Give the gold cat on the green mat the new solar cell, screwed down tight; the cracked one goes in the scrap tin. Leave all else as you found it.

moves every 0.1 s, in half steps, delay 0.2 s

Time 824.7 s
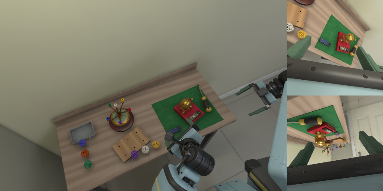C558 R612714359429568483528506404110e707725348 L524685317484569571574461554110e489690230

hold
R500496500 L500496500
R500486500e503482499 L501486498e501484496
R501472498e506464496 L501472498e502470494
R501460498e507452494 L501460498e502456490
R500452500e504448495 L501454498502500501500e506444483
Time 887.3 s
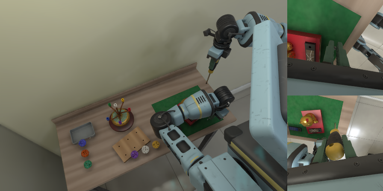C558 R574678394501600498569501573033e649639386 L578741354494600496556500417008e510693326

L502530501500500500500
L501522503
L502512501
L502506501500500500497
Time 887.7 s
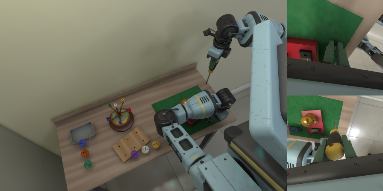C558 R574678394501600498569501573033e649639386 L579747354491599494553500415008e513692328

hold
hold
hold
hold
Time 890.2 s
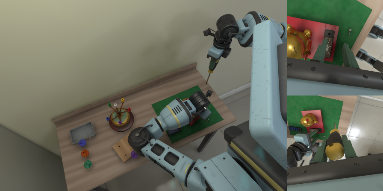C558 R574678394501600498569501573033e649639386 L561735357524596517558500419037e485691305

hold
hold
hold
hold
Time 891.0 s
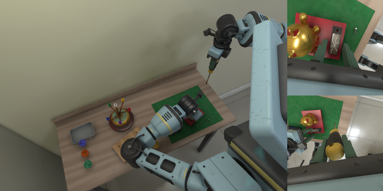C558 R574678394501600498569501573033e649639386 L557735358532591524560500420037e480692296

L504522501
L502520501
L500512500
hold
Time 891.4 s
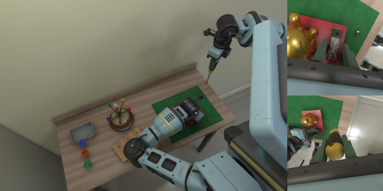C558 R574678394501600498569501573033e649639386 L559740359532591525561500421037e482695297

hold
L500500500500500500485
hold
hold
hold
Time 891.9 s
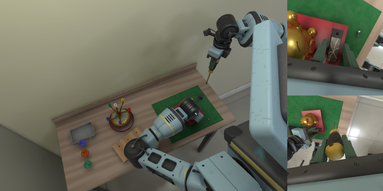C558 R574678394501600498569501573033e649639386 L559742359532591525561500421037e482696297

L501500498500500500494
hold
hold
L500500500
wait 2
L496474499
L489448496500496500500
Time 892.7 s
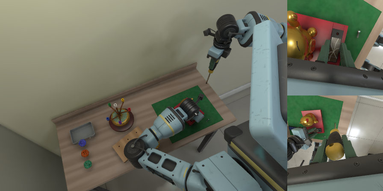C558 R574678394501600498569501573033e649639386 L559742359532591525561500421025e482696297

L461438485500488500500
L433442473500480500500
L414452467500474500500
L405466464500470500500e454456414
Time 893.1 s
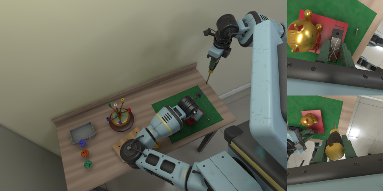C558 R574678394501600498569501573033e649639386 L553731357530591527566501425025e479691295

L403474463498470499500e459454405
L403474463500472500500e469456402
L403476461500470500500e476456401
L402478460500470500500
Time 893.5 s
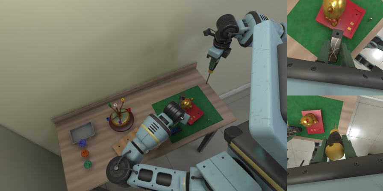C558 R574677394501600498569501573033e649639386 L532724349524591533581500441025e469682276

L401476462500472500500
L401474462500470500500
L401476462500470500500
L401478462500470500500
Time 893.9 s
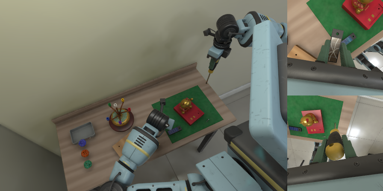C558 R574678394501600498569501573033e649639386 L511718340516591537592500461025e466672255

L400480464500468500500
L398482465500466500500
L396484469500464500500
L399488474500464500500
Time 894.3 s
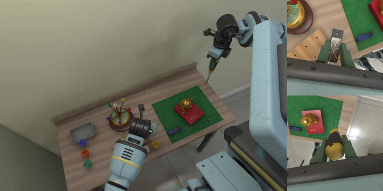C558 R574678394501600498569501573033e649639386 L489714332507591540599500484025e468662237

L400492477499464502500
L403496480499464502500
L408500484500464500500
L410502489500464500500
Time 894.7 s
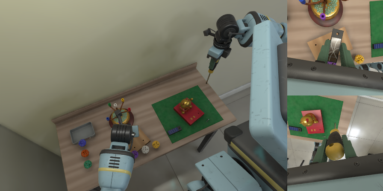C558 R574678394501600498569501573033e649639386 L466711327495591540599500511025e471656228

L414506495500464500500
L419512499500464500500
L422516502499464502500
L425518506499464502500
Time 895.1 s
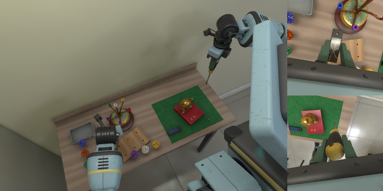C558 R574678394501600498569501573033e649639386 L447712325485592537592500538025e471656229

L429522512500464500500
L433526517500464500500
L436530521499464502500
L438532523499464502500e490530554
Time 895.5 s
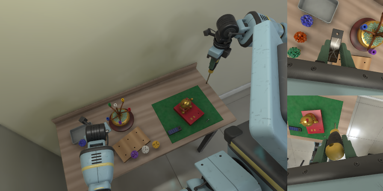C558 R574678394501600498569501573033e649639386 L431717327476592532578500562025e468661235

L439532524499462502500e491524558
L441532527501462503500e493528564
R500500500500502500500 L443534527501464503500
L441534525500464500500
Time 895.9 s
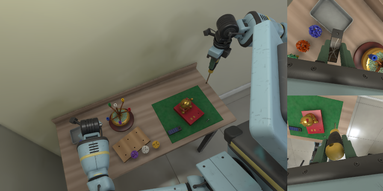C558 R574678394501600498569501573033e649639386 L417724332467592523558500582025e466668247

R500502500 L441536525500464500500
L446532524499466502500
L459528519499474502500
L472522513499482502500
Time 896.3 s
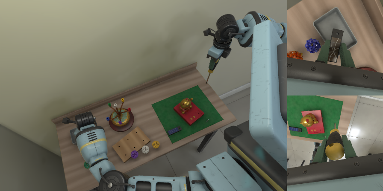C558 R574678394501600498569500572033e649639386 L404732337463592513533500594025e466675264

L485514507
hold
L500498500502500501500
hold
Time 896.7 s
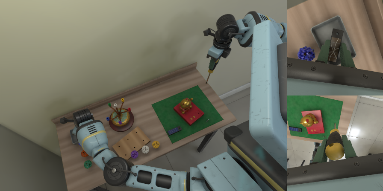C558 R574678394501600498569501572033e649639386 L398736340461592508522501597025e468678276

L502500501
hold
L499504502
L497508501500498500500
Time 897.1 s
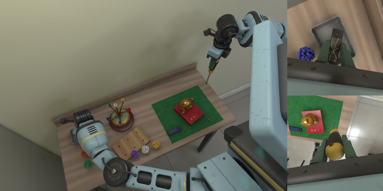C558 R574678394501600498569501572033e649639386 L398736340460591509522500598025e468678275

L496512500
L496512500500498500500
L496510500
L497510501
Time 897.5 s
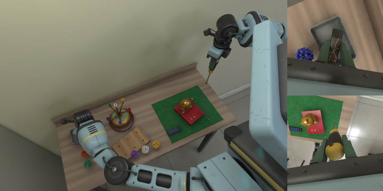C558 R574678394501600498569501572033e649639386 L398738340461591509521500598025e468679276

L499510502
L499510502500498500500
L498512499
L498512499
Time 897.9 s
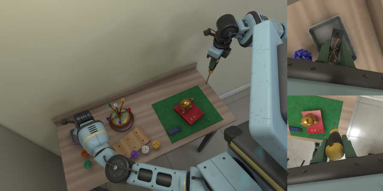C558 R574678394501600498569501572033e649639386 L397740340460591508521500598025e469679278

L500510500
L500510500
L500512500
L500512500
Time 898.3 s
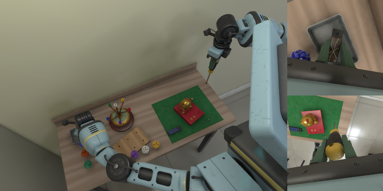C558 R574678394501600498569501572033e649639386 L397743340460591508520500598025e469680279

L500510500
L500510500
L500510500
L500512500
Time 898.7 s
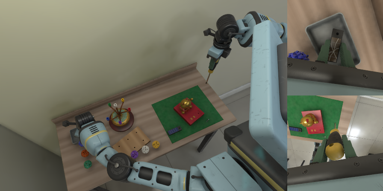C558 R574678394501600498569501572033e649639386 L397745340460591508520500598025e470681280

L500512500
L500510500
L500500500
hold
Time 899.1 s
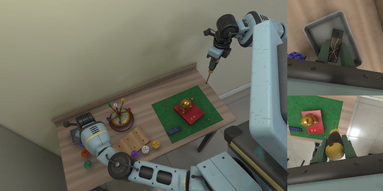C558 R574678394501600498569501572033e649639386 L397747340460592508520500598025e470682281

hold
hold
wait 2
L500500500500500500510
L500500500500500500508
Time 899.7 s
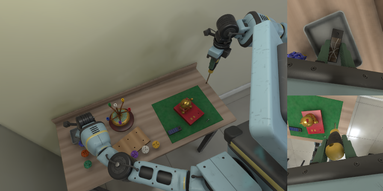C558 R574678394501600498569501572033e649639386 L397747340460591508520500598025e470682281

hold
hold
L500496500
L500472500
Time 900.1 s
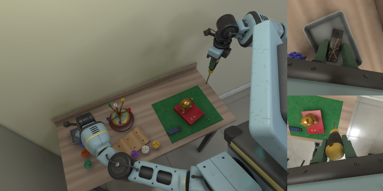C558 R574678394501600498569501572033e649639386 L397747340460591508520500598033e470682281

L503444499500502500500
L517422500500510500500
L535416503499520502500
L548426503501530503500
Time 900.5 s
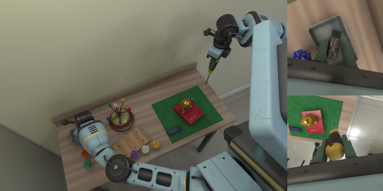C558 R574678394501600498569501572033e649639386 L398739340460591509521500598033e469680278

L559444503501536503500
L563458503501536503500
L565464503502536501500
L563468503500538500500
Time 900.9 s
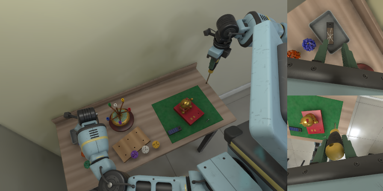C558 R574678394501600498569501572033e649639386 L409724341461590518543500590033e466674264

L562472504502538501500
L564472505502538501500
L565472503502538501500
L565474503502536501500
